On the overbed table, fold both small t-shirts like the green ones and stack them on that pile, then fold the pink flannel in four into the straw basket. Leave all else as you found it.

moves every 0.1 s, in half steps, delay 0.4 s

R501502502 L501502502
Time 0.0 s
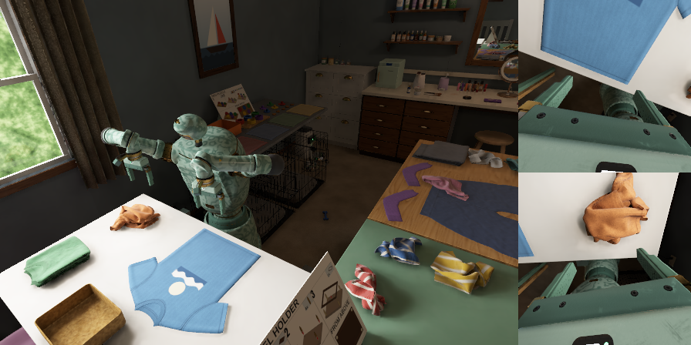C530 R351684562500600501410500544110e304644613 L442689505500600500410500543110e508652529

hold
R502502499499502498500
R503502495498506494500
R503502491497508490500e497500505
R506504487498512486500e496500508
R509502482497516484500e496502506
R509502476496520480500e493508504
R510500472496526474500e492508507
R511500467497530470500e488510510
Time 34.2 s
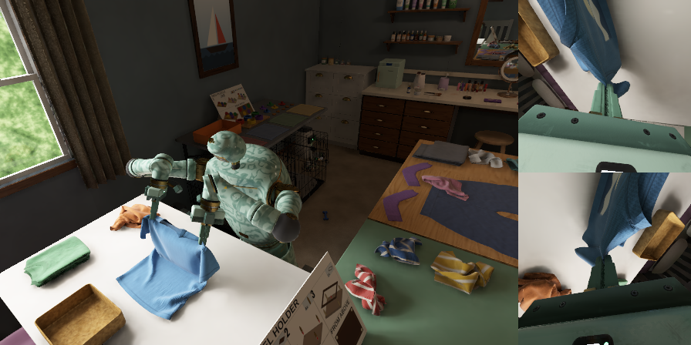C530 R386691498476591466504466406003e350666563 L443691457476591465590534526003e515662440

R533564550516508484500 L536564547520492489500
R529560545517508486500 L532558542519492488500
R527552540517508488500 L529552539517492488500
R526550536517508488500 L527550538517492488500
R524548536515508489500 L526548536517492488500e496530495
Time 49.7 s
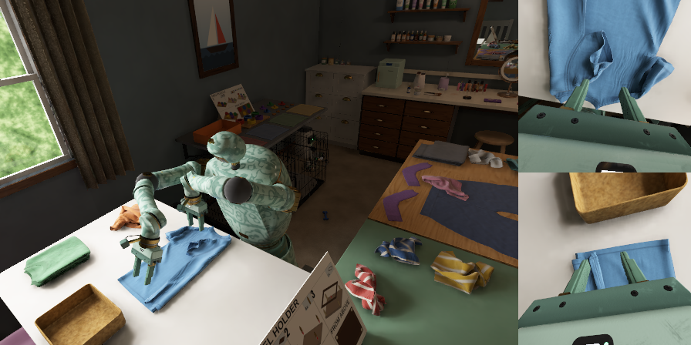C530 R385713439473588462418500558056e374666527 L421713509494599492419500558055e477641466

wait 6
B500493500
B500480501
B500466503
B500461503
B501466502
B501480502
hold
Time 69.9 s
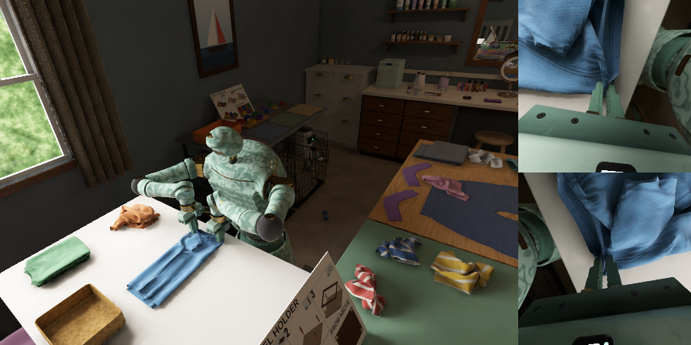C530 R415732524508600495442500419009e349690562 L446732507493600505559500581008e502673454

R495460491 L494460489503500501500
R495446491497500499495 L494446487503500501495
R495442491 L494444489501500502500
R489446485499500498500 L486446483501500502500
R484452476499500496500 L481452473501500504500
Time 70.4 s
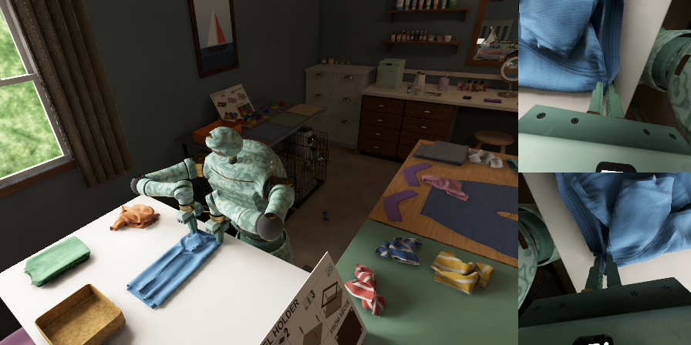C530 R414727522508600495442500419007e349686562 L445726505492600506558500581007e503670455

R482456470 L479456469
R482456470497500499500e504478499 L481456468501500502500
R483456472497500499500 L479454469503500503500
R479458469497500497500 L476456466
R473464456 L471464455501500502500
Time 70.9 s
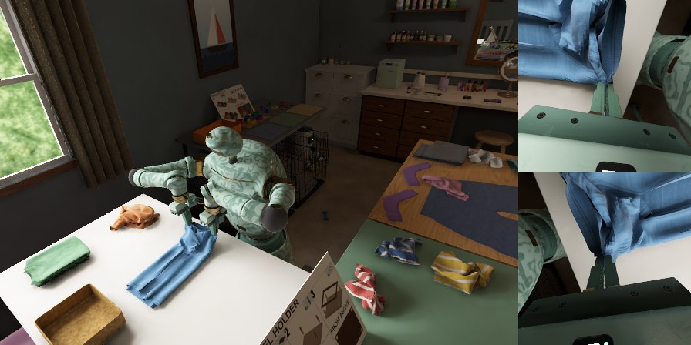C530 R411714517510599493442500419005e349676563 L441714500490599507558500581004e507663456

R466468446497500499500 L463470443501500502500e489504499
R461472439497500499500 L458472436501500504500e487504500
R461474437497500497500 L458474436501498504500e484498503
R463472438 L458472436499498504500e475494506
R463476438497502499500 L458476436499500504500
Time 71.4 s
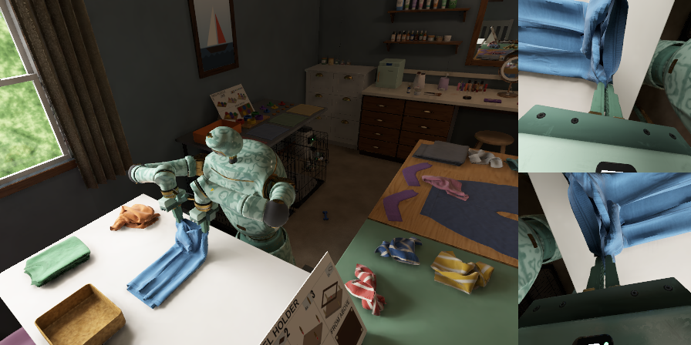C530 R404703507512599492442500418005e351672561 L434703488489599509559499581004e506661457

R461496437 L457496432
R458516436 L455516432
R458528436498500501500 L453528433
R460530433 L455528431
R460528433 L455528431
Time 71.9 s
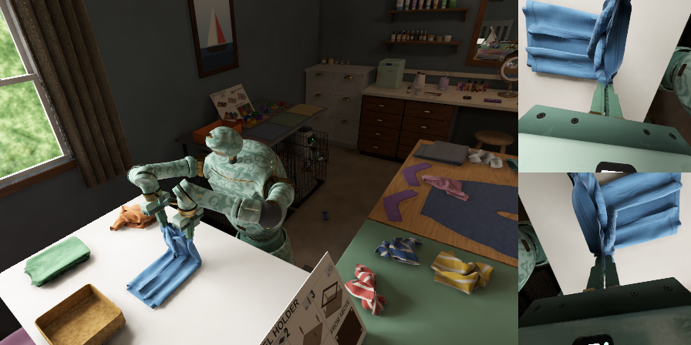C530 R393697490515599491442501419005e356671555 L423697470486598511558499581004e500662458

R461530437 L458528434
R468534447 L464534446
R476540457 L472538459
R478542465 L476540464
R478542465 L476542464
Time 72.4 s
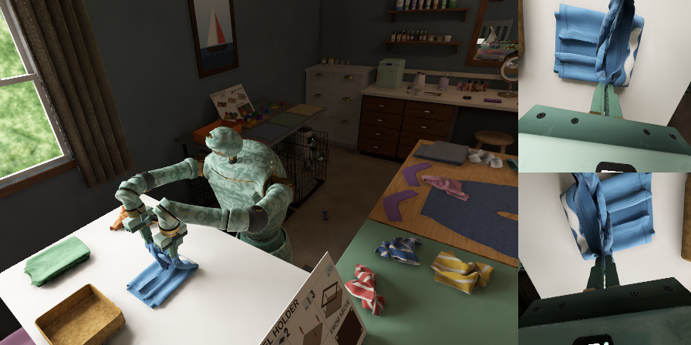C530 R381704471515598491442501419005e364676544 L410704451487598511558499581004e487668460

R480542464 L476542464499500503500
R481542466 L476540466
R486538475 L483538474
R490534482 L488534483
R494534487 L490532488
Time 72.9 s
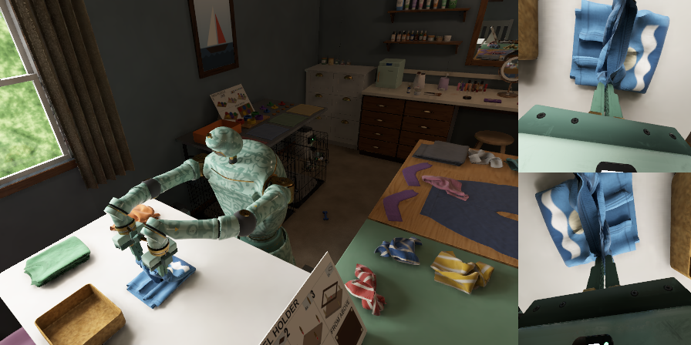C530 R375714462515598490442501419005e372680537 L404714441486598511558499581004e477674464

R494532489 L492530488
R496520493 L496520493
R497508499500500500500
hold
hold
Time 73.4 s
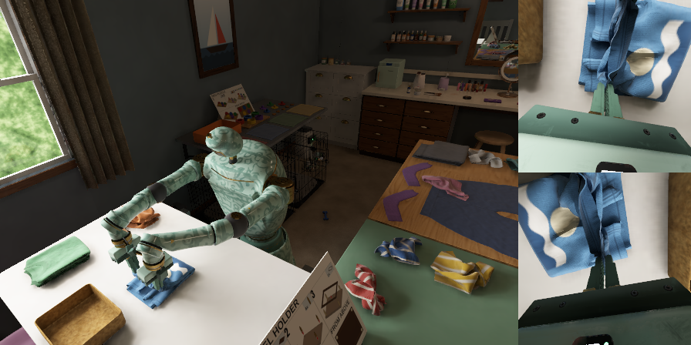C530 R372723457514598490442500419005e379682532 L401723436486598511559499581004e470679468

hold
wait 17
R497512503498500501500 L504512499498500501500
R496520506497500503510 L508520498496498501511
R492518501495502504500 L503518495495498504500
R491506492493502504515 L495506491494498506516
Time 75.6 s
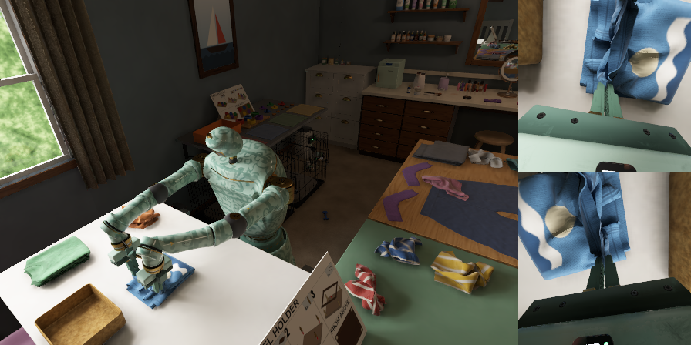C530 R372724457514598490442500419005e380682532 L400723436486598511558500581004e469679468

R490502488493502504500 L492502488494500506500
R491502486493502504515 L489502487493500504515
R491502486493502504500 L489502487493498504500
R489500487493500504503 L489500487493498504500
R488500481490502507500 L488500481490498507500
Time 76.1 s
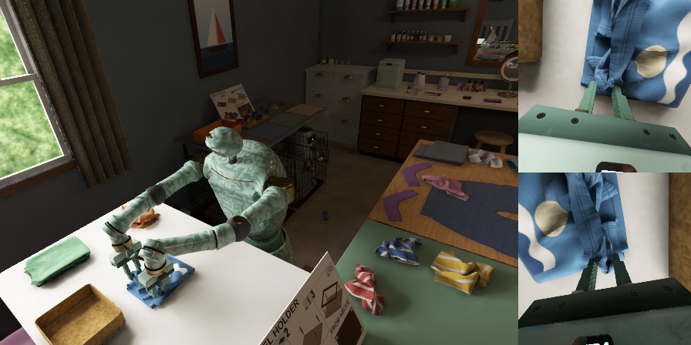C530 R370726456511598486441495419030e376685534 L400726434483598506557505582030e473681465

R481500473486502509500 L481500474487496511505
R478500469485504511500 L479498469485496511500
R481494474487504511504 L482494470487496511500
R488474502491508505500 L503474484492492507500
R496452533497512497500 L527452498499488504503e543470476
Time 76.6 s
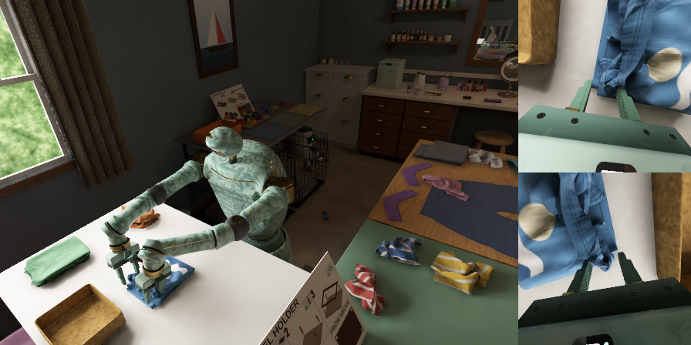C530 R367727451506597478440486421048e378685533 L397726429478597499556514582050e471682466

R499440551500514494500 L540440506503486503500
R500440552502514493503 L542440507504486501500
R499442551504514494500 L541444504504484501500
R499446549504514494500 L537448503504486501500
R502464533 L525464505504492501500
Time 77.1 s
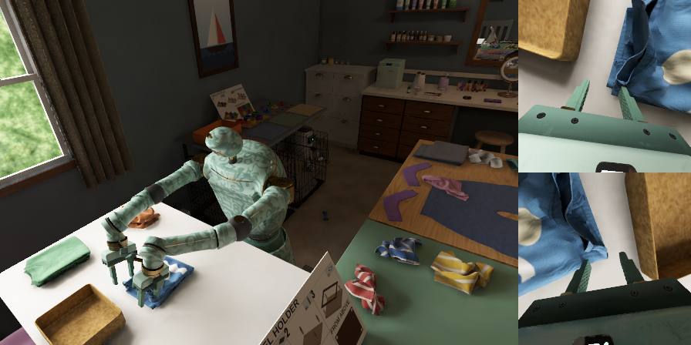C530 R363719452500596471436478427052e370684539 L398719425472595490548523585053e478677462

R500488515501504497500
hold
hold
R504504501499512496500 L501504504503486503500
R506506500498526492500 L502508508506470504500
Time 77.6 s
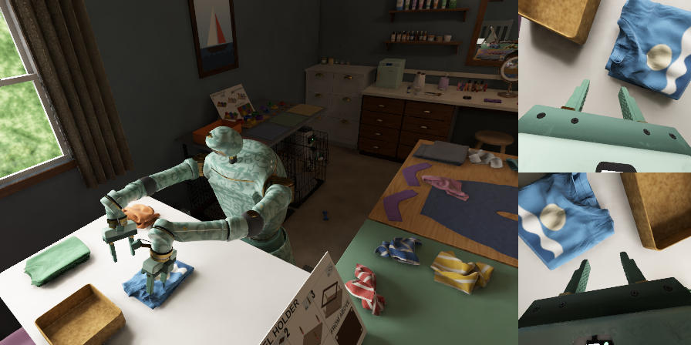C530 R363707462501596472428482434055e363680545 L406706426472595490538521590053e485672460

R504510499498532492500 L502512508506464506500
R503510497497532490500 L501512508507464508500
R506510498495530491500 L500510506509464508500
R506510500495530491500 L500510506508464506500
R504510499498532492500 L501510508508464506500
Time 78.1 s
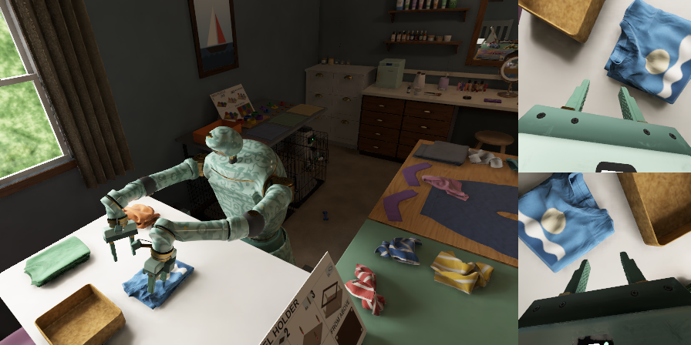C530 R363708462502596472419485443055e362680545 L406708426471595489525518595053e487672459

R504510499498532492500 L502510508509464508500e516490497
R506510498495532491500 L502510506507464508500
R504510499495532491500 L501510508506466506500
R504510499497530490500 L501510508508466506500
R506510498497530490500 L502510506509464508500
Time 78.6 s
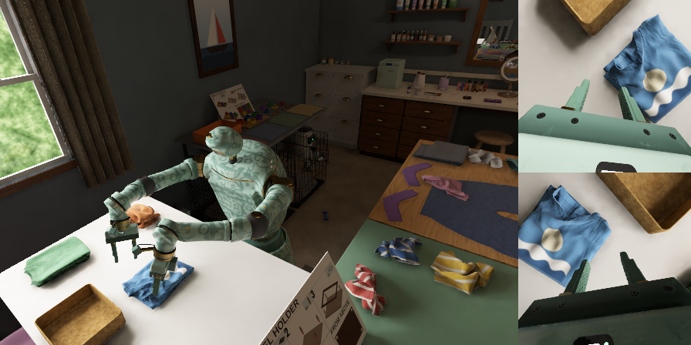C530 R364710461500595469405490470055e361682547 L406710428469594486491512599053e491672458

R506512498496532493500 L502510506509464508500
R504512501496532493497 L501510508506464506500
R504510501497530490500 L501510508506464506500
R504510499497530490500 L501510508508464506500
R506510498496532493500 L502510506508466506500
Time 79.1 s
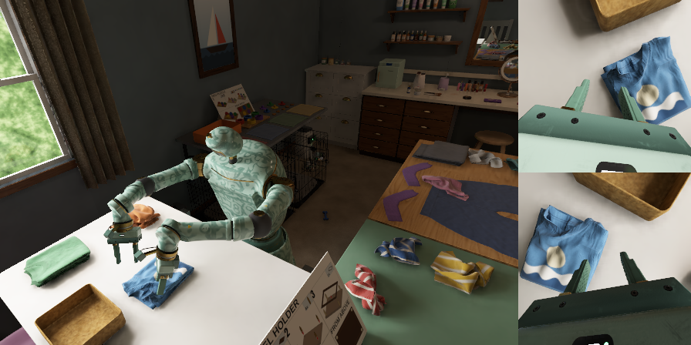C530 R366713460498594465400498499055e359683548 L406713429468593482458503591053e493671457

R506510498496532493500 L502510506507466508500
R504508499497532490500 L502510508507464508500
R506510498497530490500 L501512508508466506500
R507520496496522493500 L497520511506474504500
R506530492497514497500 L496528514502484506500
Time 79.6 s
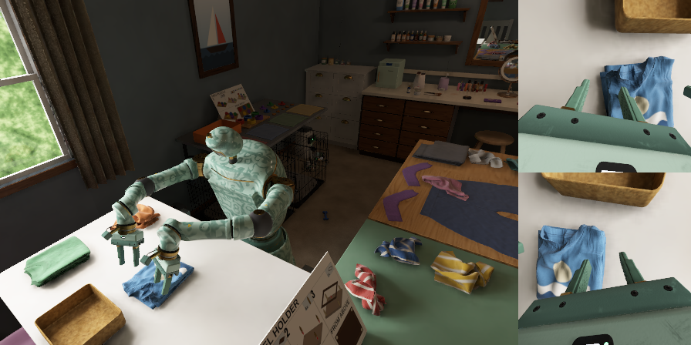C530 R367716460494593463405506531052e359683549 L406715431469592477429494570053e493670457

R507532489497512497500 L499534515501488504500
R508530491497510497500 L498532513501490504500e500500500
R505520496 L499518511
L500506506
hold
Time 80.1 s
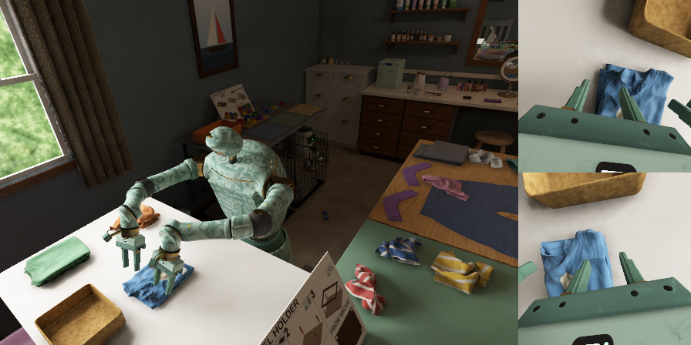C530 R368721458492592462413512547052e360686548 L405720433470592475416487554053e493671457

L500502500
hold
R500502500 L501502502
R502516499 L501516502
R504530499 L501530502
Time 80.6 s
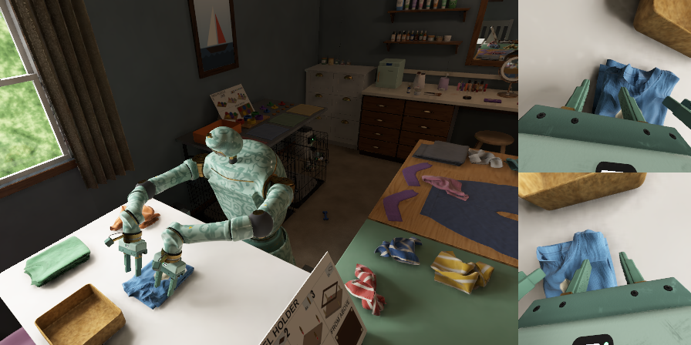C530 R369724457492592461415514550052e360687548 L405724435470592474415486551053e493670457

R504530499 L500530500
R503522501 L502522499
R501518502 L503518501
R501518502500500500495 L501518502501500502495
R502512499497500497500 L497512503501500504500
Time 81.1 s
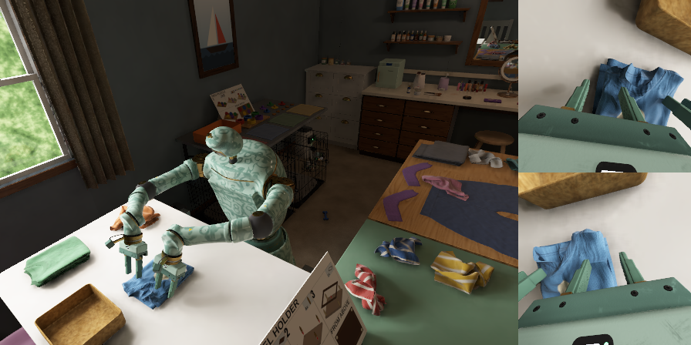C530 R369728457492592461415514550052e360690548 L405727435470592474415486551053e493673457

R506504498496500495495 L495504504504500505495
R508502498496500495500 L494500506504500505500
R509502495496500493495 L494502506504500507495
R509502495496500493500 L494502506504500507500
R507502496496500493495 L493502504504500507495
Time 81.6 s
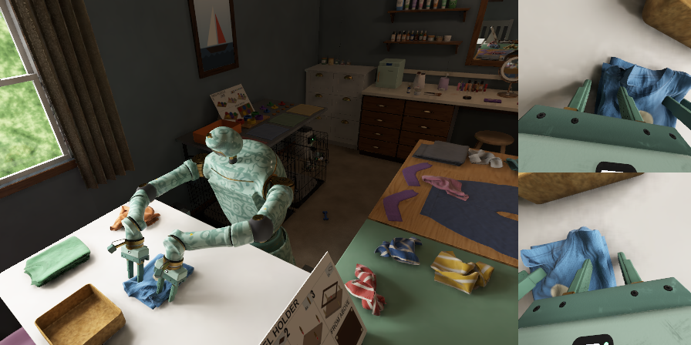C530 R369731456494591460415516550043e359692548 L404731435468591475415484550043e494675456

R509502495496500493500 L493502504504500507500
R507502496496500493495 L493502504504500507495
R507504496495500491500 L493502504505500509500
R507504496495500491495 L493502504505500509495
R508504493495500491500 L493502504505500509500
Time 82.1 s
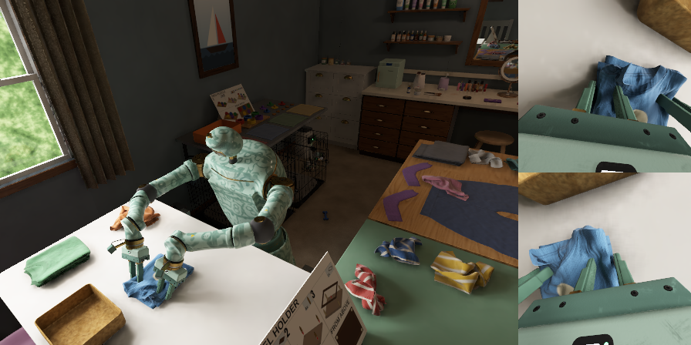C530 R371731455499590457416523549033e359694549 L403731436463590479416477550033e495677456

R506504494496500493495 L493502504504500507495
L497504503502500506500
R502504499499500498495 L499502503501500502495
hold
R500504500500500500496 L500502500500500500496
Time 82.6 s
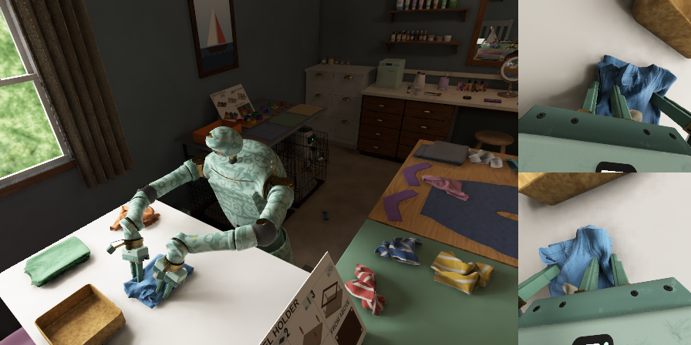C530 R373731454506588453418531548018e359696550 L401731437456588483418469548019e496679455

hold
R500504500500500500497 L500504500500500500497
hold
R499504503500500500497 L501502502500500500497
R499494504498500501500 L503492503499500503500
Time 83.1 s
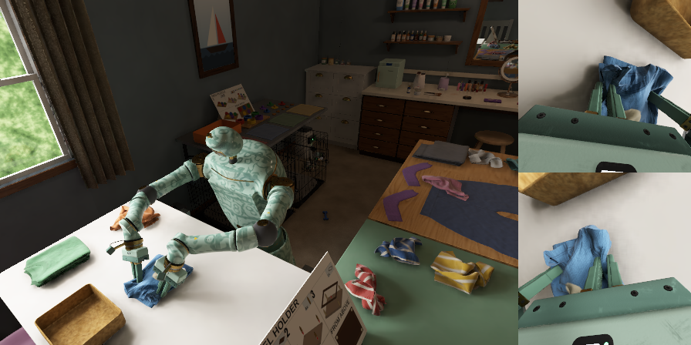C530 R373731453507588452419532548010e359696550 L400731437455588483419467548010e497679455

R501482504496502499500 L507484502499498504500
R502474506493502498500 L507476502498498507500
R502470508493502498500 L506470504498498507500
R501468510493504498505 L504466505498500507505
R503464510493504498500 L504464507498500507500
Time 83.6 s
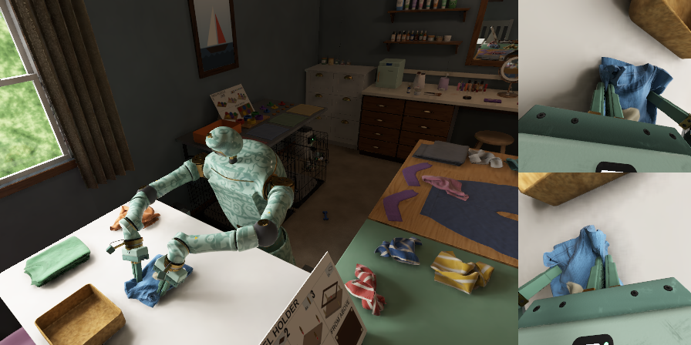C530 R373730454507587451419533548005e358695551 L401730438454587483419466548005e498678454

R506462511493504498500 L506462506498500507500
R506462511494506500500 L506460506498502507500
R506462511494506500500 L507462508498502507500
R506466511493504498500 L507468508498500507500
R502480508 L503480503
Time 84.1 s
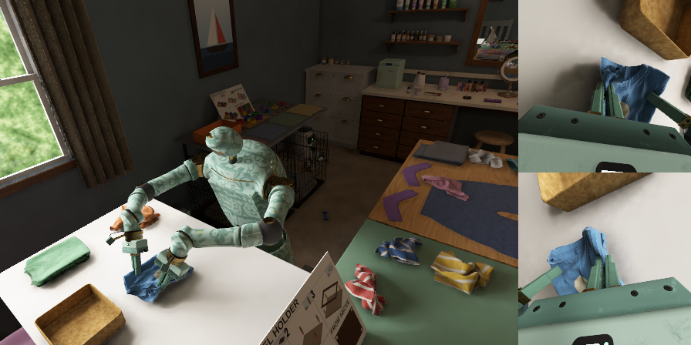C530 R374721456507584446421538548005e355693554 L402721439448584481421462548005e503675454

L501494502
R500502500
hold
R501500502498502501500
hold
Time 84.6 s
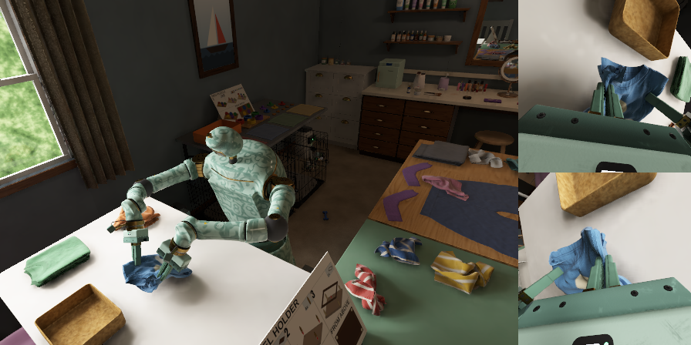C530 R375713458505581441423541549005e353690556 L403713440444581480423459549005e506672454

R501502502500500500500
hold
hold
L501500502
hold
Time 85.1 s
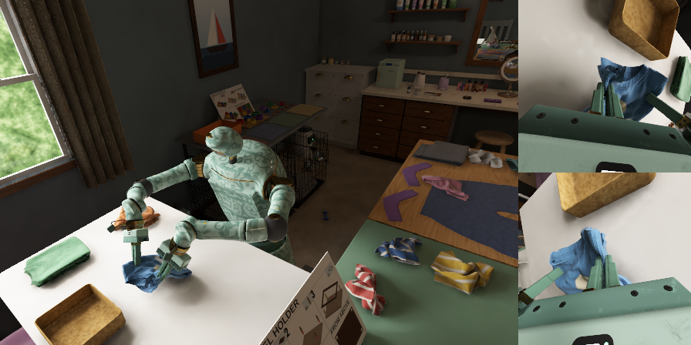C530 R374713458505581441423541549005e353690557 L403713440444581480423459549005e506672454

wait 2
R494476496498504501500 L492476494498502501500
R487450492497506503500 L482450489496504501500
R482438491497508503500 L479438486497504503500e480466511
R482438491497508503500 L479438486495504504500
R482440491497508503500 L478438484495504504500
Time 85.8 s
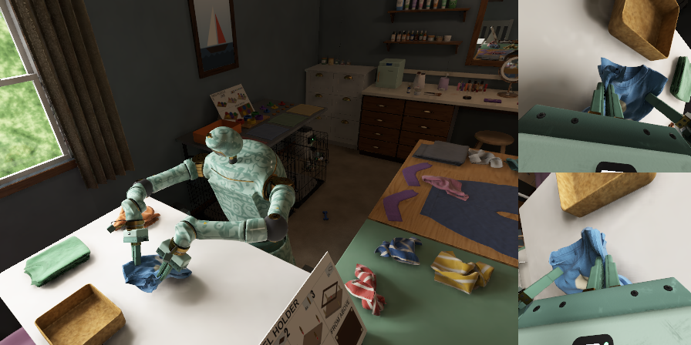C530 R374711457504580441424541550005e353689556 L402711439444580480423459549005e505672454

R482440491495508504500 L478438484497504503500
R482440491494508502500 L479438486497504503500
R485442492496508501500 L479444488497504503500
R491464497 L487466494497502503500
R497488499
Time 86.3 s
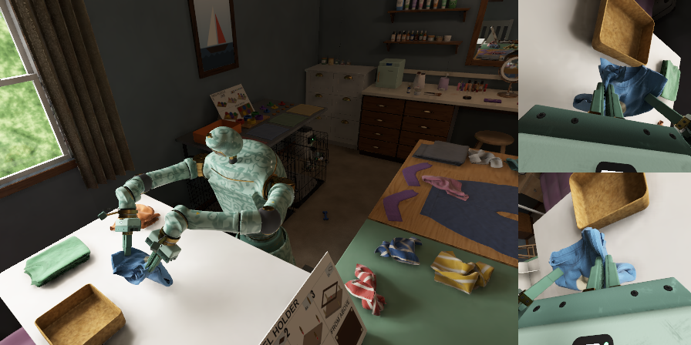C530 R368693454497578438426540554005e355680553 L396693434441578480426459554005e499665457

hold
hold
hold
B500495500
B501486500
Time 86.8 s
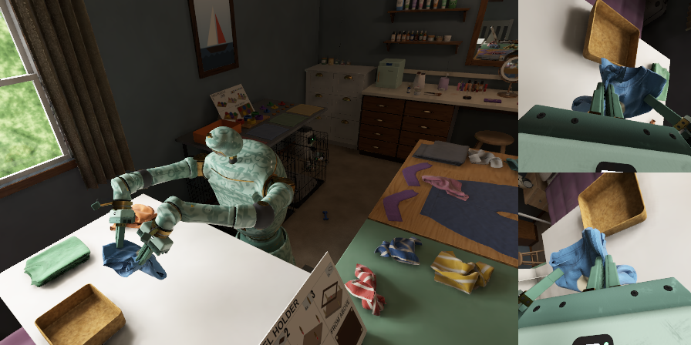C530 R367687453495578437428541556005e357675552 L393687433440577479428459556005e495662459

L499500503 B502476500
B502466499
B502456499
B503448500
B504442500
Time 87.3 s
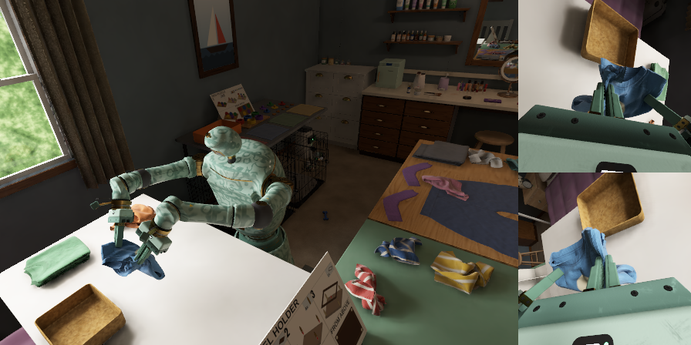C530 R361687457495578437427540556005e352675555 L387687436440577479428459556005e491662461

B504437500
B504433500
B504431499
B504431499
B504433499
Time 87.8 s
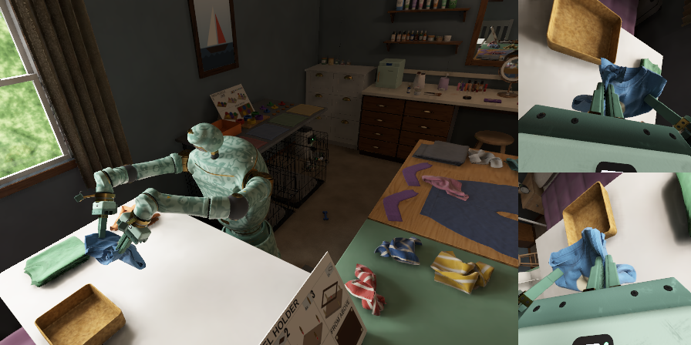C530 R338687471495578437428540556005e329675570 L365687451440577479428459556005e466662476

B504436500
B504441500
B503448500
B503456499
B502465499
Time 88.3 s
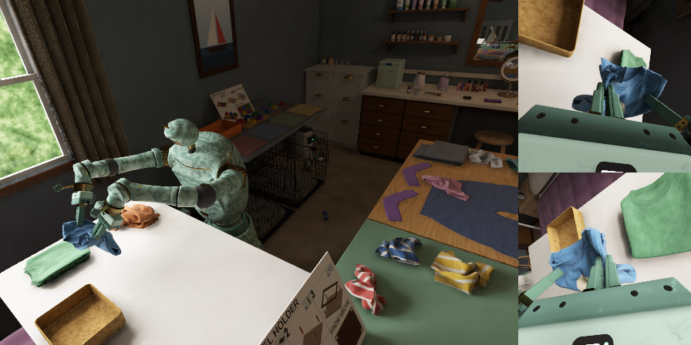C530 R307687491495578437428541556005e298675590 L334687470440577479428459556005e436662495

B501475500
B501486500
hold
hold
hold
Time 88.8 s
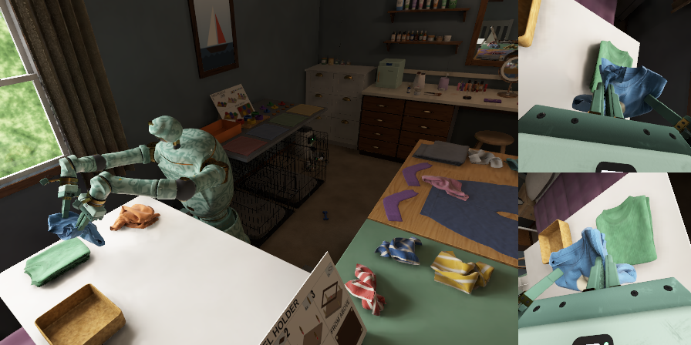C530 R288687503495578437428541556005e279675601 L314687483440577479428459556005e417662507

hold
hold
hold
hold
hold
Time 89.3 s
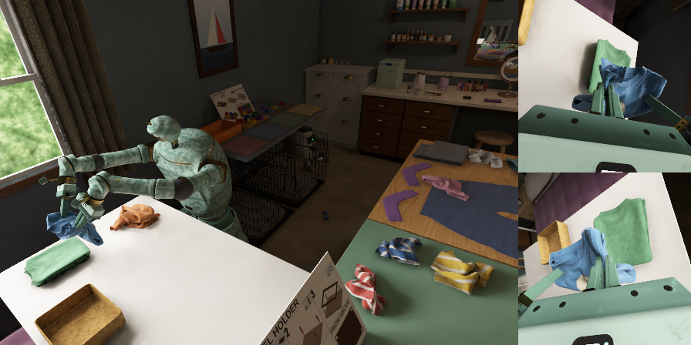C530 R288687503495578437428541556005e278675602 L314687482440577479428459556005e416662508

R482502502498500501500 L482502504498498501500
R461502504497502503500 L462502506497498503500
R449504506495502504500 L452504507495496504500
R451502505495502504500 L452502507495496504500
R455500504495502504500 L455502504495496504500
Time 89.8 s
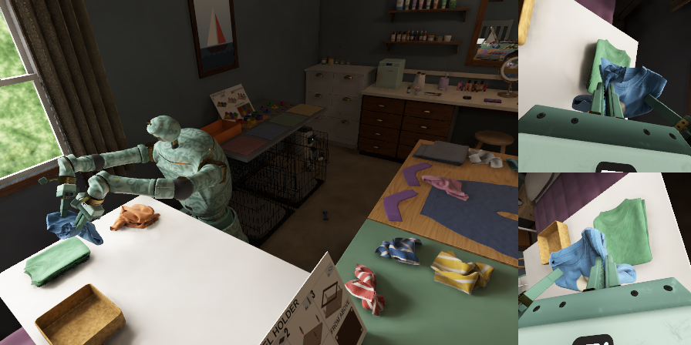C530 R286687503495577437428540556005e278675602 L313687482440577479428459556005e414662508

R456502501495502504500 L457504503495496504500
R467516496495502504500 L470514499495498504500
R482526491494502502500 L483524493495498504500
R492528488495502504500 L492530488496498506500
R491530486497502503500 L491530486
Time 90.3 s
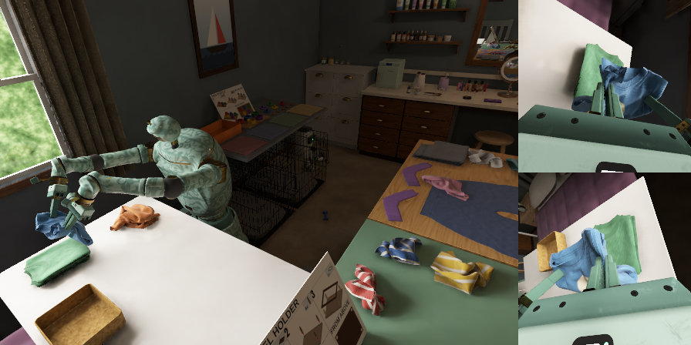C530 R273687504491574434427540555005e275678605 L300688484439575474427459555005e403663513

R484532478495504504500 L484532478495498504500
R478534469493504504500 L475532468493496504500
R474534464493504504500 L471534463492496507500
R474534464493504504500 L472534465492496507500
R477540467493504504500 L477540467494496506500
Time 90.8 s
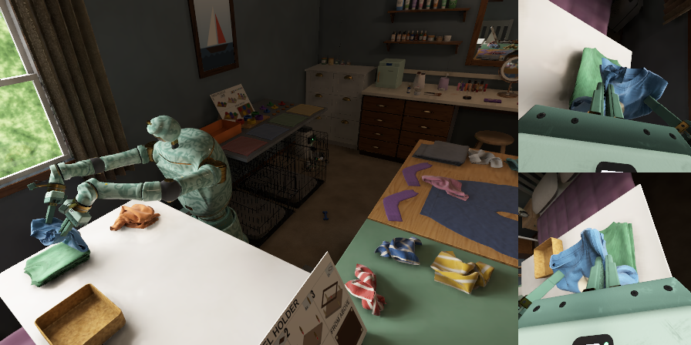C530 R269695500488571431427541555005e275683605 L296695480437572470427459555005e400668513

R479546473493504504500 L479546473493496504500
R480552477493504504500 L480550477493496504500
R483550478493504504500 L483548478495498504500
R487540485 L488540483497498503500
R493530492 L493532492
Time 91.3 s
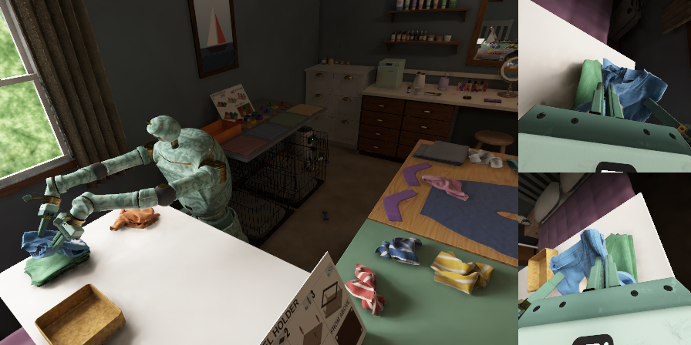C530 R262705491483567428427541555005e279688600 L289705471435567463427459555005e392676516

R497528497 L494528496
R497528497 L495526497
R496528495 L496528495
R496526495 L496526495
R499518496 L497518499
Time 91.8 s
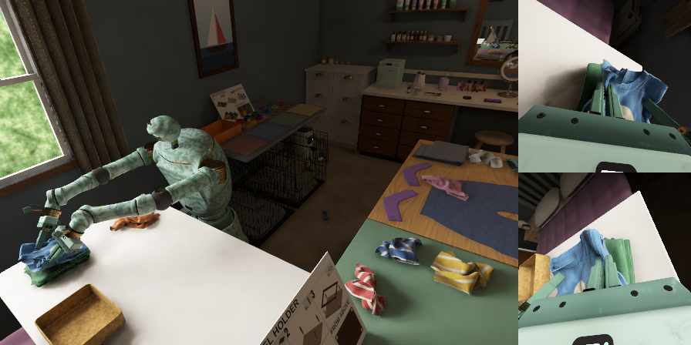C530 R259715487480565426427541555005e282694598 L286716467435565461427460555005e387683519

hold
hold
hold
hold
hold
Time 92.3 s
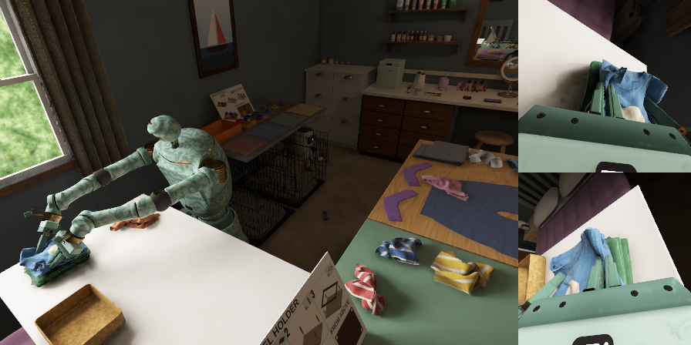C530 R258719486480564426427541555005e283695597 L285720466434564461427459555005e385685521

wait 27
R498508501503500501510 L500506500500500500510
R495506504503500501506 L503502497499500498506
R494502506503500501507 L509500495499500498512
R490496507 L511494494499500498500
R488496510503500503518 L513494494499500498521
R490494509 L511494494499500498500e510484493
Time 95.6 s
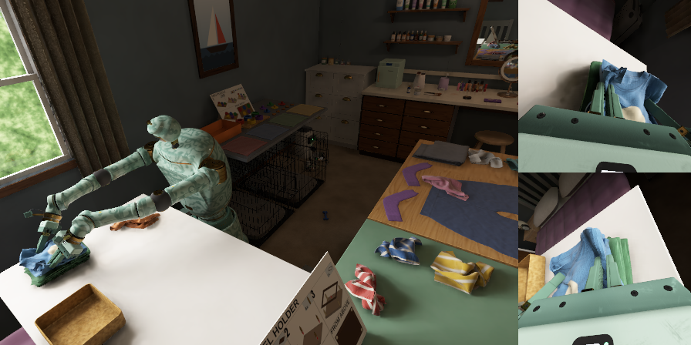C530 R258720486480564426427541555014e282695597 L285720466434564461427459555015e385685521

R492494509501500502511 L511494496497500499511
R492492509501500502500 L513492496497500499500
R490494509 L513494496499500498500
R485496513503500503500e493488511 L518498490499500496500
R481498519503500503505e487488513 L524500488497500497505
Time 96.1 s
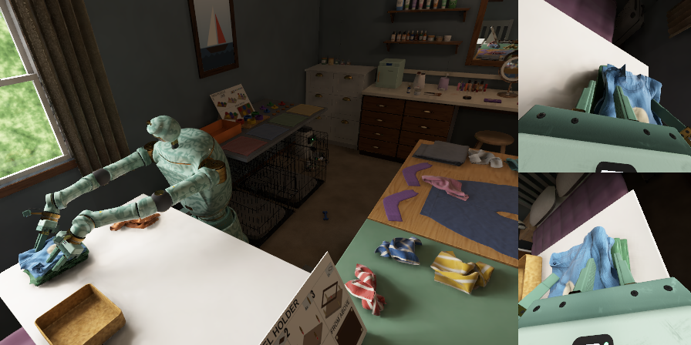C530 R255718488479565427427539556045e281695598 L288718464436565460426462556045e388683518

R477498520503500503500 L527498485497500497500
R480494521503500503500 L529494486498500494500
R495476525509498501500 L530476501503504489500
R510454532516496499505 L535454516507506483505
R520440536520494498500 L537442524509506482500
